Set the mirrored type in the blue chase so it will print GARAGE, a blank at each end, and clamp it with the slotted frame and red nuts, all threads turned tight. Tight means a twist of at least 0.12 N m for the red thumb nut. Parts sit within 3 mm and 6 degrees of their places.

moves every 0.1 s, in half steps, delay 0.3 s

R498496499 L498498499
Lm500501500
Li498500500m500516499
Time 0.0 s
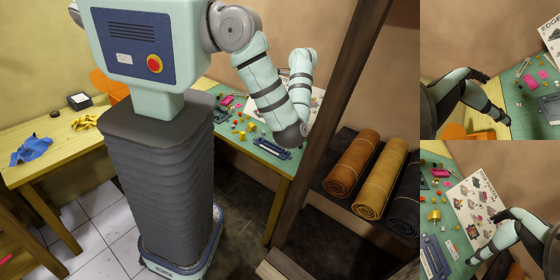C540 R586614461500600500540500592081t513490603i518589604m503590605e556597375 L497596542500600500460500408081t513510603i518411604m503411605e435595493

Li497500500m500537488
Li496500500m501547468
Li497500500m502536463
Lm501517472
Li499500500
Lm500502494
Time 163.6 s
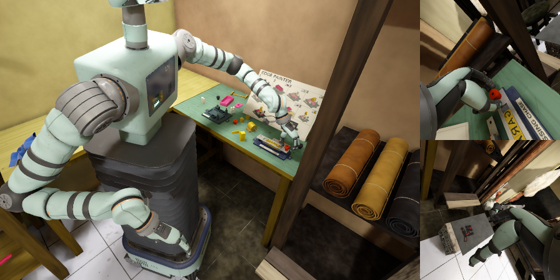C540 R472666330500600500595500468081t513490603i518589604m503590605e377621345 L589668440500600500426500567027t512480604i520442605m505441605e532603514

Lt500496500i500505500m500504500
Lt500498500i500501500m500504500
Lt500501500m500504500
Lt500497499i500503499m500501500
Lt501488497i499508498m500504498
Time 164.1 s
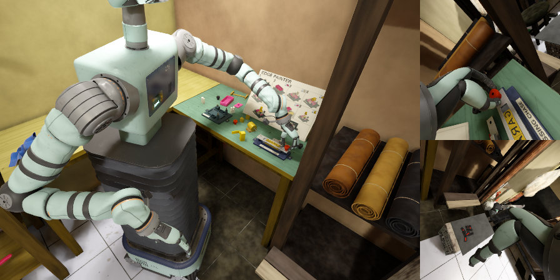C540 R472666330500600500595500468081t513490603i518589604m503590605e377621345 L589668440500600500426500567018t512477605i520446606m505447605e532603514

L498498500500502500500t502482495i498511497m500506497
L498496500500514500500
L498496500500530500500m500506497
L498498500500542500500
L498498500500548500500
L498496500500550500500t499483494i499511496
L496496501500550500500t498481493i499513495m499507497
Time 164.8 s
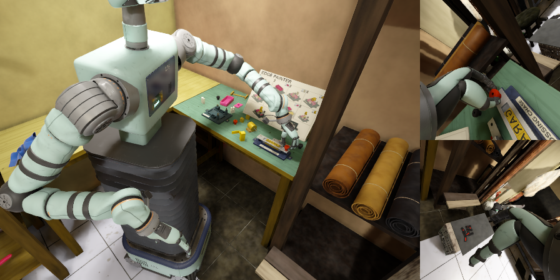C540 R472666330500600500595500468081t513490603i518589604m503590605e377621345 L589668440500600500437499578015t514475604i520448606m505448605e533600513

L496498499500550500500t496479492i498514495
L496496499500552498500t495479492i498515495m500507497
L496496499500552498500t494479492
L496496499500552500500t493479492
L496496499500548500500
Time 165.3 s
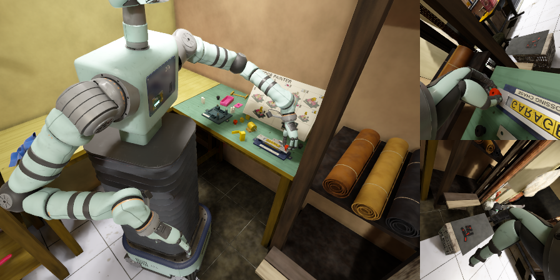C540 R472666330500600500595500468081t513490603i518589604m503590605e377621345 L589668440500600500474500597013t518474604i520447606m504450604e535601510

L496496499500544500500
L494496500502528500500t490480492m500505498
L494496501502512500500t488480491
hold
Lt486480492m501504498
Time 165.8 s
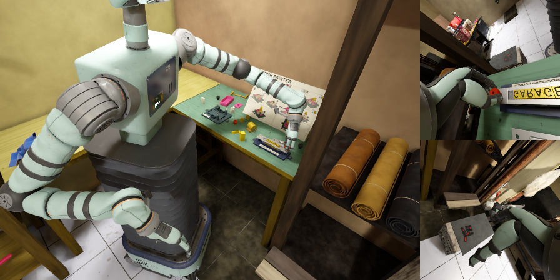C540 R473666330500600500595500468081t513490603i518589604m503590605e377621345 L589668440500600499520501598012t521473604i521447606m505452604e538603500

Lt490483494i497513496m501504498
Lt494493498i499505498m501502499
Lt501500500i500499500m500499500
Lt500501500
L494496501t499502500i500499500m500498500
Lt498502500i500498500m500497500
Lt497505500i500495500m500493501
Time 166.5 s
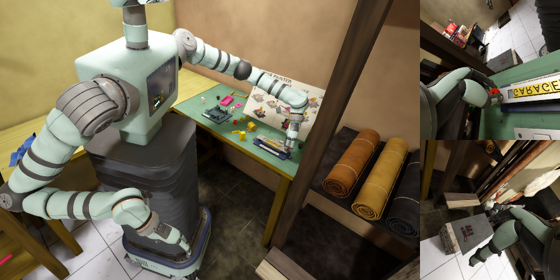C540 R472666330500600500595500468081t513490603i518589604m503590605e377621345 L589668440500600500524500597012t522473604i521446606m504451604e539603499

Lt494511500i499491499m501486501
Lt493509500i499493499m501484501
Lt494505500i499496499m502490500
Lt496501501m501498501
Li500501500
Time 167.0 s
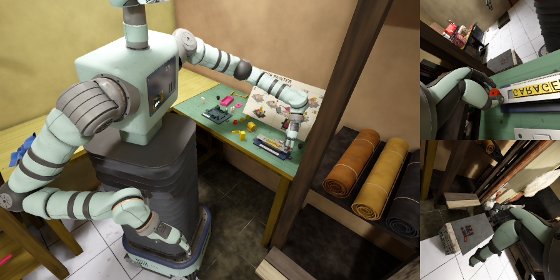C540 R472666330500600500595500468081t513490603i518589604m503590605e377621345 L588668440500600500525500597028t519481604i521439606m504442605e539603499

Lt498500500
Lm500501500
hold
hold
Le497508497
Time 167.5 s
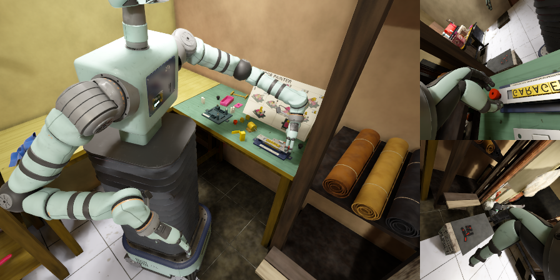C540 R472666330500600500595500468081t513490603i518589604m503590605e377621345 L589668440500600500525500597034t513484604i520437605m505437606e539603499

Le490524492
Le482536488
Le482540484
Le481540480
Le481538474
Le482536470
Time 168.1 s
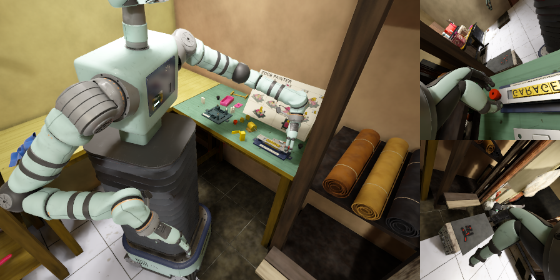C540 R472666330500600500595500468081t513490603i518589604m503590605e377621345 L589668440500600500525500597034t513484604i520437605m505437605e537608498

Le485528473
hold
hold
Lt500501500i500499500m500499500
L498488499t500505500i500495500m500495500
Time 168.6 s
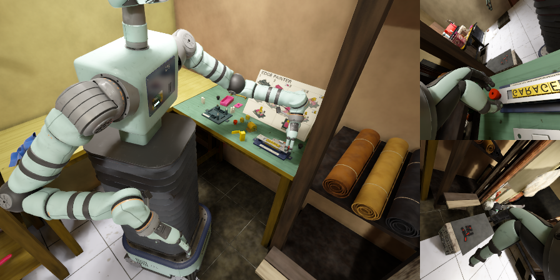C540 R472666330500600500595500468081t513490603i518589604m503590605e377621345 L588668440500600500525500597034t513484604i520438605m505437605e531618491

L498478499
L498468500i500496500
L497460503500498500500
L487464516500488500500
L475476531500476500500
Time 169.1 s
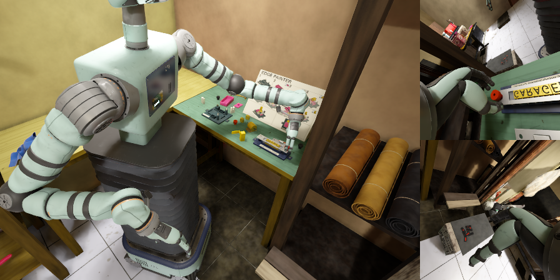C540 R472666330500600500595500468081t513490603i518589604m503590605e377621345 L588666440500600500525500597041t513487604i520434605m505433606e531617491

L461484549498468500500
L450490562498464500500
L445494568500464500500e426520581
L443496568500464502500e422516574
L443496568499464502500
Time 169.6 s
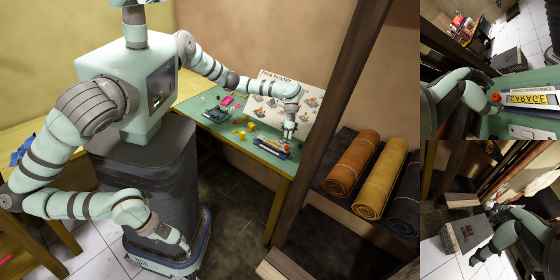C540 R472666330500600500595500468081t513490603i518589604m503590605e377621345 L583659446501600500509500600044t513489604i520432605m505432606e525619504

L444498570498464500500
L444500570500462500500
L444500570500462502500e408496550
L444500570500464502500e405496541
L444502570500464500500e403494533
